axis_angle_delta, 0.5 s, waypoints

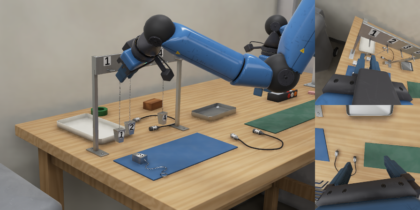R 454 -4 131, 6 11 -99, 29 -95 -9, 94. L 529 546 249, 76 -13 -64, 4 -97 25, 19. Camera -472 1335 542, 71 -65 -29, -67 -74 2

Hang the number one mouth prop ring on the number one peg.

right position: 0.0 0.0 0.0
left position: 0.2 0.0 0.1; rotation: 0.73 -0.42 -0.53 0.5; gripper: 1.1
